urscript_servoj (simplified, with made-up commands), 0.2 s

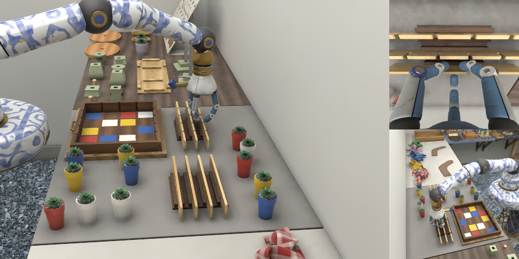R joints -15 69 3 44 -2 67 -42, 672 180 44, -1 0 -100, 51 86 0, 24, tips 0 -20 147, 18 10 147, -17 10 147. Torso joints 542. Base. Camera 474 -1111 639, 12 89 -44, 99 -13 2
servoj([-0.2690, 1.2056, 0.0446, 0.7684, -0.0433, 1.1742, -0.7390])
rq_move(211)
set_thumb([0.000, -0.020, 0.147])
set_index([0.018, 0.010, 0.147])
set_middle([-0.017, 0.010, 0.147])
set_torso([0.542])
set_base([0.000, 0.000, 0.0000])

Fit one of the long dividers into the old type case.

servoj([-0.2692, 1.2079, 0.0446, 0.7663, -0.0434, 1.1739, -0.7388])
rq_move(230)
set_thumb([0.000, -0.015, 0.147])
set_index([0.013, 0.007, 0.147])
set_middle([-0.012, 0.007, 0.147])
